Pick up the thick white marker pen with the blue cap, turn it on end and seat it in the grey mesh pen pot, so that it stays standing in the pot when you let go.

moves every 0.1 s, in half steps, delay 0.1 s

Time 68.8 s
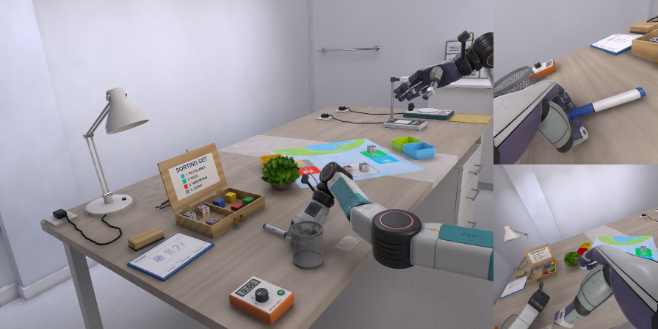C518 R614549531425559471466503594093t515490622i521603619m504605623r487605619l472601598e710580547 L524644500471595514561507579001t519468603i519439604m507465584r491469576l482468568e570607434

L499502499t500489495i502511494m500502496r500501496l502501496
Lm500502496r500501496l502501496
L500502500t500489495m500501496r500501496
L500500500i502510495m500501496r500501496l501501496
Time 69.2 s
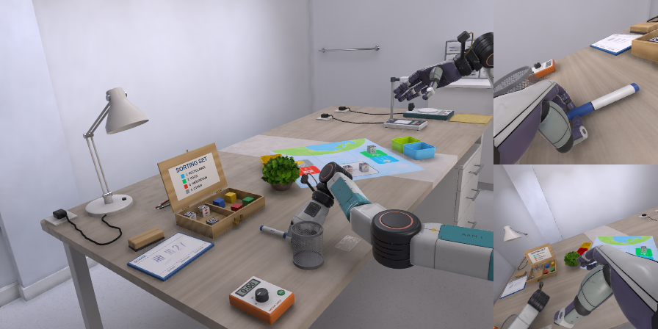C518 R614549531425559471466503594093t515490622i521603619m504605623r487605619l472601598e710580547 L523644500471595514561507579000t519467603i519439603m507467580r492470573l484470564e570607434

L500490500m500501496r500501496e500486503
L500476503m500501496r500501496l500500497
L499456507496504499500m500501496r500501496
L499446507492508497500
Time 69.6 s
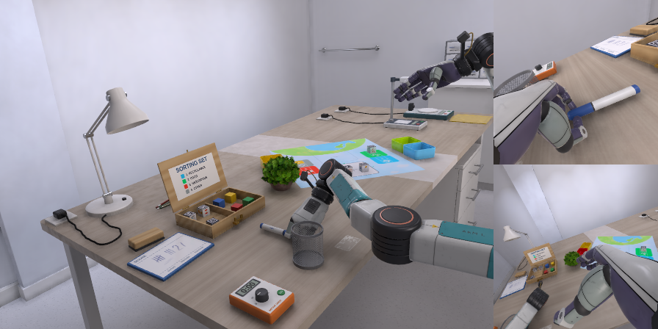C518 R614549531425559471466503594093t515490622i521603619m504605623r487605619l472601598e710580547 L523641501472595513561507579000t519466604i519439604m507468575r492471569l483470560e570605435

L499446507483514497500m500500497r500500496l500499498
L497448506476520496500
L499448504473522496500
L499446501473522496500m500500498r500500497
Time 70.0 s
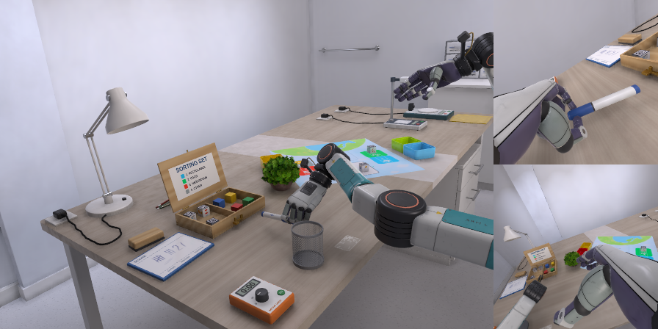C518 R614549531425559471466503594093t515490622i521603619m504605623r487605619l472601598e710580547 L523628502476597501572517567000t519466604i519439604m507468572r492471566l483469557e574596440

L500448500473524496500
L499448499473524496500
L499448496473524496500
L499446493476522496500
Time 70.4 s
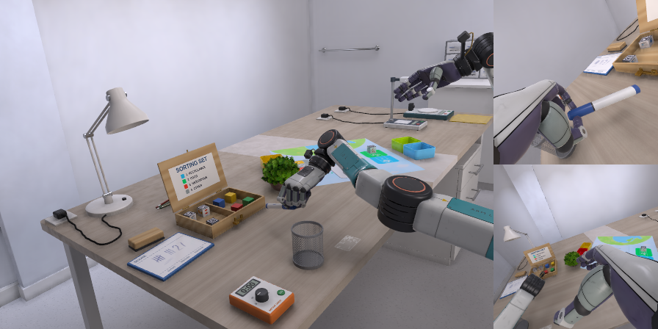C518 R614549531425559471466503594093t515490622i521603619m504605623r487605619l472601598e710580547 L522616501478596484583527548000t519466604i519439604m507468570r492471564l483469557e577589442

L500448489475522494500e508462494
L500450486473524496500
L500450483473524496500
L500454480475522494500
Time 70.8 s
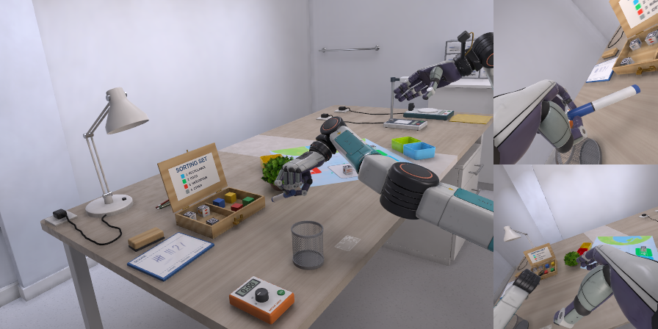C518 R615549531425559471466503594093t515490622i521603619m504605623r487605619l472601598e710580547 L522606498478593471590531529000t519466604i519439604m507468570r492471564l483469557e578583441

L500454477475522494500
L500456475473524496500
L500458472473524496500t501489493i501510495
L501462470473522493500
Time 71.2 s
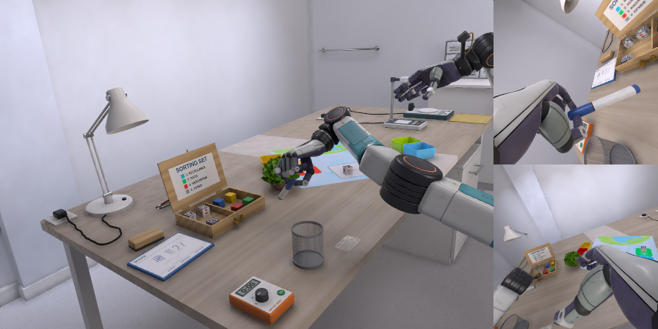C518 R614549531425559471466503594093t515490622i521603619m504605623r487605619l472601598e710580547 L522596493475586456595531506000t519466604i519439604m507468570r492471564l483469557e577577437

L501464467473522493500
L501468467473522496500
L501470465473522496500
L501474462475522494500
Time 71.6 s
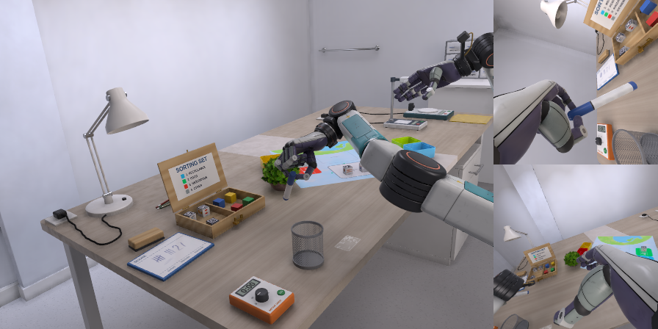C518 R614549531425559471466504594093t515490622i521603619m504605623r487605619l472601598e710580547 L522589485469577444595526484000t519466604i518439604m507468570r492471564l483469557e574572429

L501480462473524493500
L503484463473524493500e490480453
L504488465475522494500
L503492463475522494500
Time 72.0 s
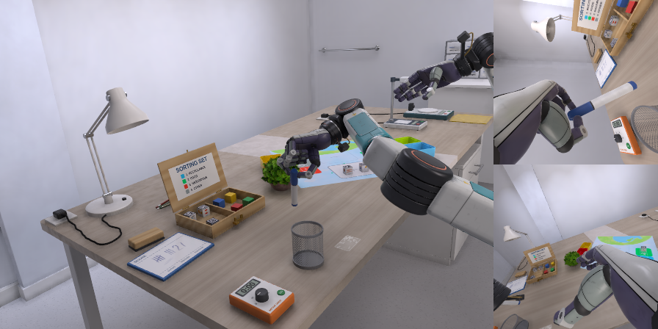C518 R614549531425559471466504594093t515490622i521603619m504605623r487605619l472601598e710580547 L522584477462566435591516462000t519466604i518439604m507468570r492471564l483469557e572568418

L501500465473522493500
L500504466475522494500
R500498497 L500506472479518496500
L500506480486512497500
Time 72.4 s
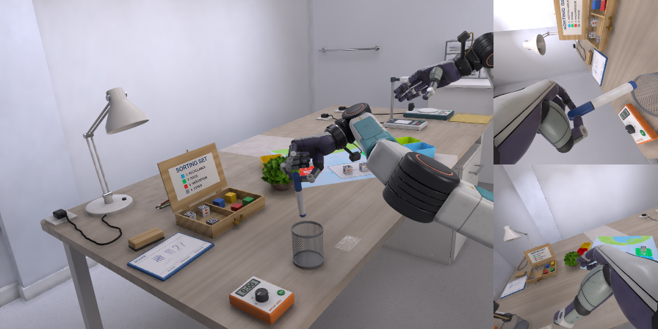C518 R615549531425559471466504594093t515490622i521603619m504605623r487605619l472601598e710580547 L522584469452554431584503445000t519466604i518439604m507468570r492471564l483469557e569567409

L501502490493506499500
hold
L500498500
hold
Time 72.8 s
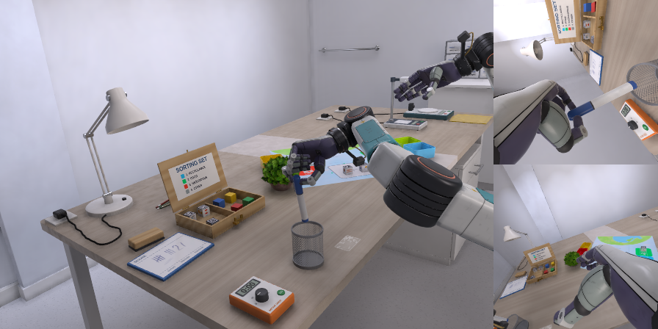C518 R614549531425559471466504594093t515490622i521603619m504605623r487605619l472601598e710580547 L522585467450551430581500442000t519466604i518439604m507468570r492471564l483469557e568567405

L503502500
L507514496
L511532492
R500500500 L510556493e490518490
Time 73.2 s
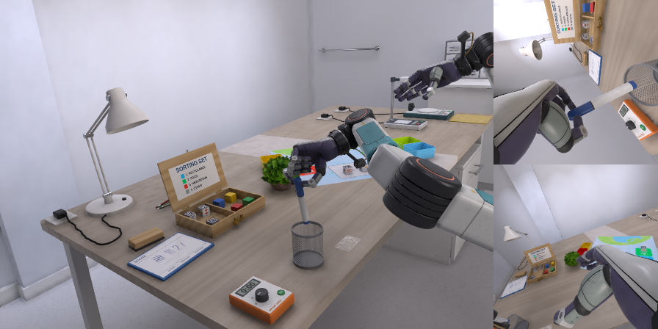C518 R614549531425559471466503594093t515490622i521603619m504605623r487605619l472601598e710580547 L523587467450551430581500442000t519466604i518439604m507468570r492471564l483469557e568568405

L504572499t499489493e489524497
L501580501e486532497
L500578500e486534497
L500564497e489530500
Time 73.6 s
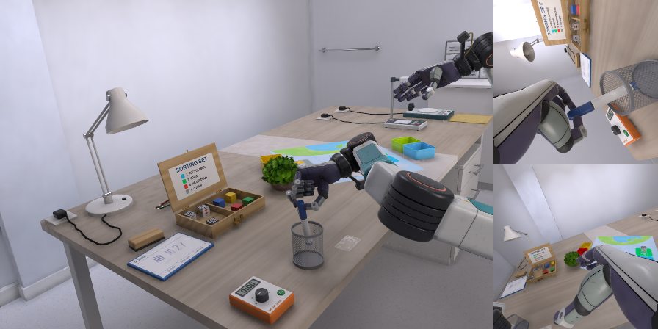C518 R614549531425559471466503594093t515490622i521603619m504605623r487605619l472601598e710580547 L523603467450551430581500442000t519466604i518439604m507468570r492471564l483469557e565573404

L501550499e493520501
L501530501e496512499
L501512499
L500504500
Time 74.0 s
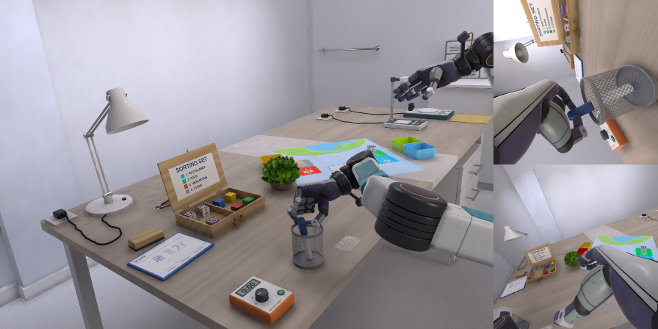C518 R614549531425559471466503594093t515490622i521603619m504605623r487605619l472601598e710580547 L523613466450551430581500442000t519466604i518439604m507468570r492471564l483469557e563578404

hold
hold
hold
L501502499t500494497i501506498r500500499
L500502497t501500500i500499500r500500501
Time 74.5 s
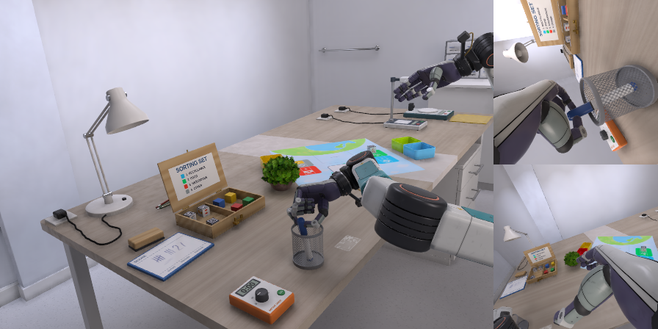C518 R614549531425559471466503594093t515490622i521603619m504605623r487605619l472601598e710580547 L523613467450551430581500442000t518466604i518439605m507468570r492471564l483469557e563578404

L500500497t500501500r499500500
L500500497r500500499
L499498496t500502500i500500499r500500499
Lt500502500
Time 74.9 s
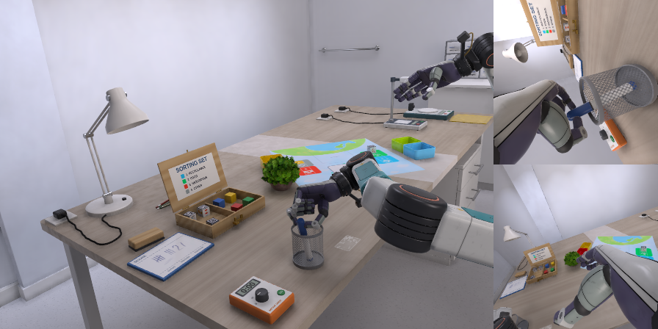C518 R614549531425559471466504594093t515490622i521603619m504605623r487605619l472601598e710580547 L523613466450551430581500442000t518467604i518436605m507468570r492471565l483469557e563579404

L501494501t500506501i499496500m500500501r500500501l500500501
L507486507t499509500i499492501m500499508r500500504l500500502
L513474513t499510502i499490501m500498509r499498509l500500509
L516464518t498509502i498489500m500498509l500500506
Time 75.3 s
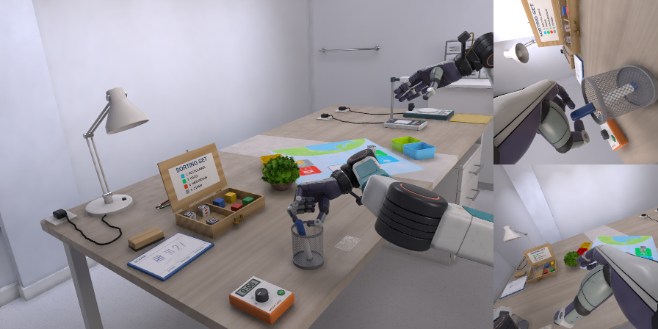C518 R615549531425559471466503594093t515490622i521603619m504605623r487605619l472601598e710580547 L524611467450551430581500442010t518474604i517431605m507468574r492472567l483469558e564578404

L520450520t498510503i498490503m499497509r499498507l500500507e517466520
L525438517t498511507i499492507m499498508r500499503l500500502e527444516
L531432508t499512511i499489512r500499504l500498506e533434510
L537434497t499509512i499493513m500499503e535432499
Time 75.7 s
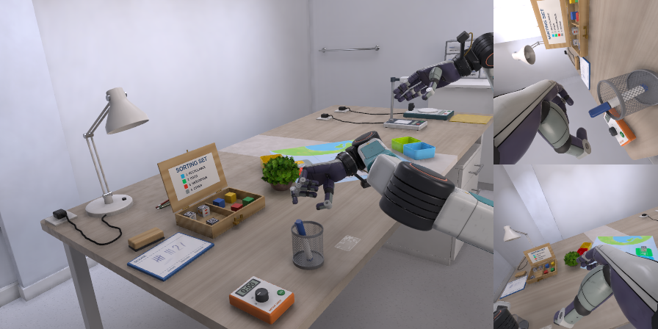C518 R614549531425559471466504594093t515490622i521603619m504605623r487605619l472601598e710580547 L530598471450551430581500442033t516489612i515417613m506465586r491469576l483469566e569567408

L544442484t500505508i500495509e533440490
R503498500 L549450479e524456482
L542464477t500501502i500498501l500500501
L531478480i500498500
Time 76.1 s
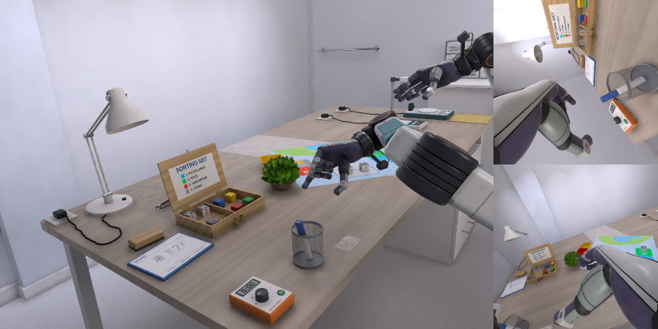C518 R614549531425559471466503594093t515490622i521603619m504605623r487605619l472601598e710580547 L539587467450551430581500442041t515494621i515412622m506464587r491469579l482468570e574557405

L516490490l500500501
L506496497
hold
hold
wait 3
